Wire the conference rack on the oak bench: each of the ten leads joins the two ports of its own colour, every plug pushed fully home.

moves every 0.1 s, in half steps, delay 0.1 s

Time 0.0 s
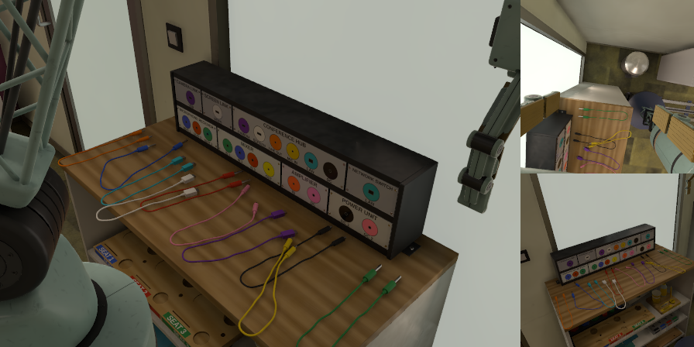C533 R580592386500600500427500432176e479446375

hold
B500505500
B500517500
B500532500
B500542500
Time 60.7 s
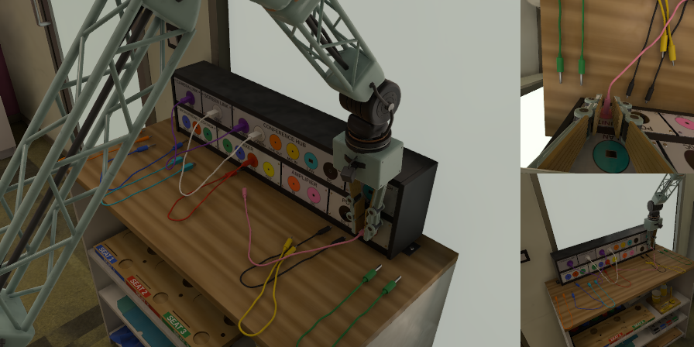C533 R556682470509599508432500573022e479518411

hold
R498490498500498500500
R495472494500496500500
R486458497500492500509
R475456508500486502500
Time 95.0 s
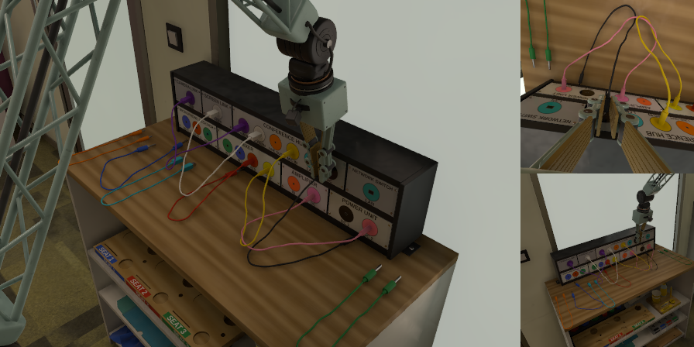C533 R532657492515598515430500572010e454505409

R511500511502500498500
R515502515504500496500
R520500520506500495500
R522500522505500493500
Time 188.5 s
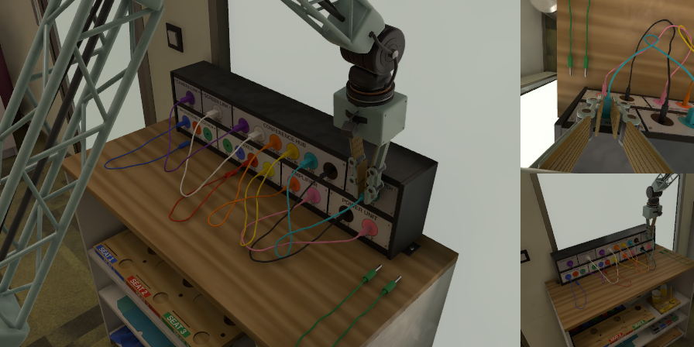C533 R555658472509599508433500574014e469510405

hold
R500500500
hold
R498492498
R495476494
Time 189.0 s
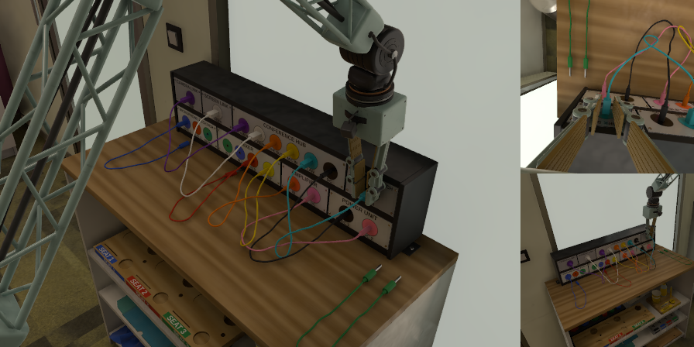C533 R555658472509599508433500574025e468510405

R494460480500500500509
R497456462500498500500
R500470440
R503494421500496500500
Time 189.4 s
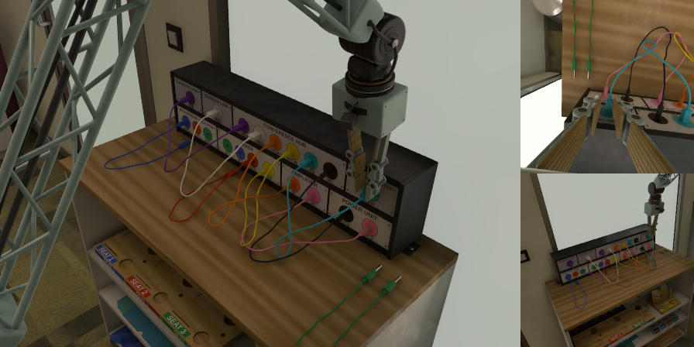C533 R554651467509599509432500573028e464506400

R503530425
R503564445498498502500
R503588464
R503594472498498500500
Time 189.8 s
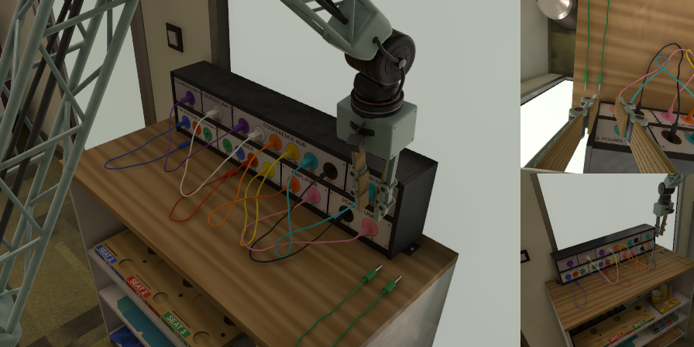C533 R554656452509599510430499572034e465504393

R502586474498498498500
R502582476498498498500
R500568480
R501550488
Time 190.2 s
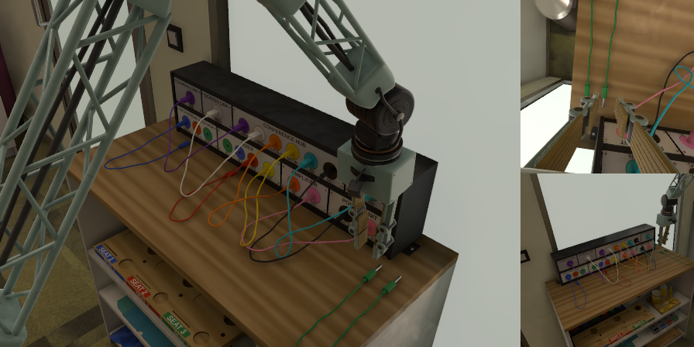C533 R555676446509599509429500571034e474510396

R500528496500498500500
hold
R500500498
hold
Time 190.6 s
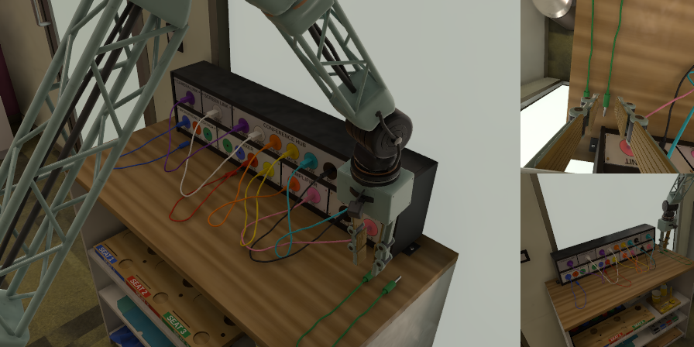C533 R555683445508599509429499570034e478512397

hold
R500514502
R502528502
R504540504
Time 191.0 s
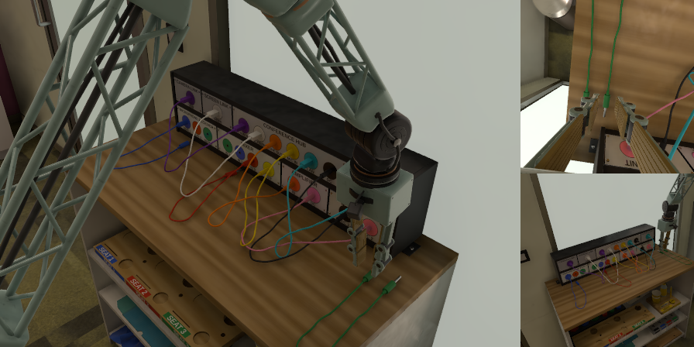C533 R555685445508599509429500570034e479513398

R506542503
R504536504
R502524502
R500510502
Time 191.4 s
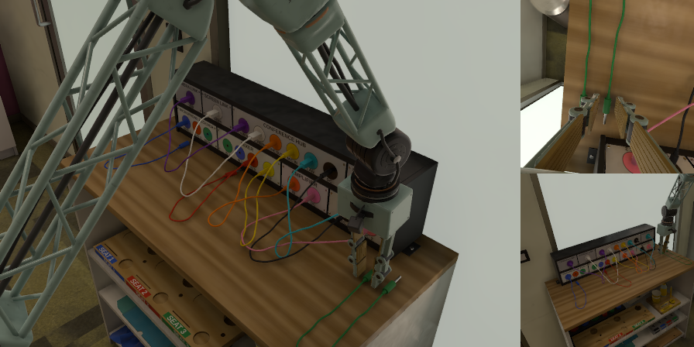C533 R556694446508599509429500570034e484517401

R500504500
R500504500500500500466
hold
hold
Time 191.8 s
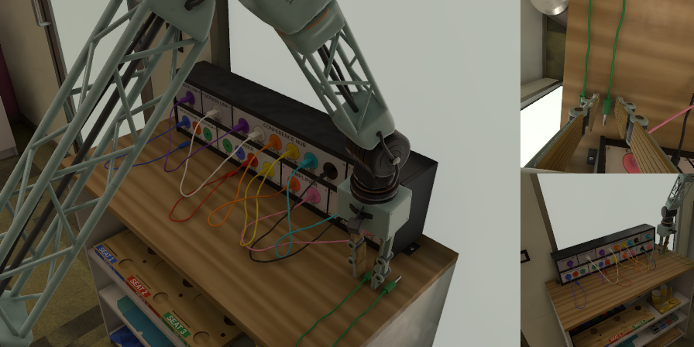C533 R556694446508599509429500570031e485518401

hold
hold
hold
hold
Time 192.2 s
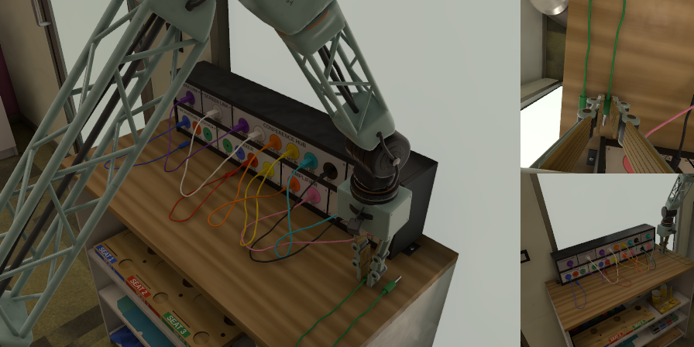C533 R556694446508599509429500570013e485518401

hold
R496480498
R489458495
R465440489
R440442483502500502500
R416454480
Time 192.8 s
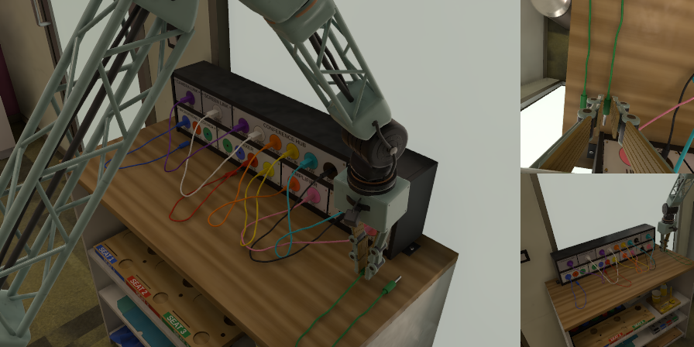C533 R552687445509599509429500570013e479513398

R403472477500500504500
R395490478501500506500
R394498478
R394500482501502508500
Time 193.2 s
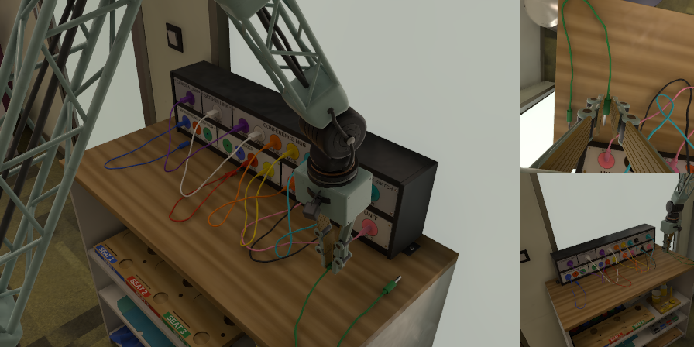C533 R532679440509599511429499570013e463503392

R394500486
R395500498501500508500
R395502514
R398502531501500506500
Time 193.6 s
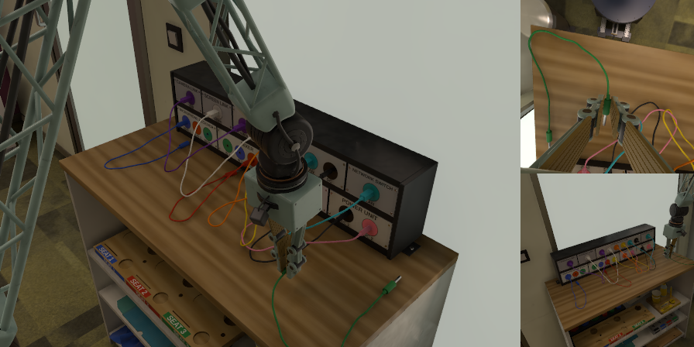C533 R509679437508599512430497571013e450497389

R402502545
R409500559503500508500
R414500566
R418502572505500508500
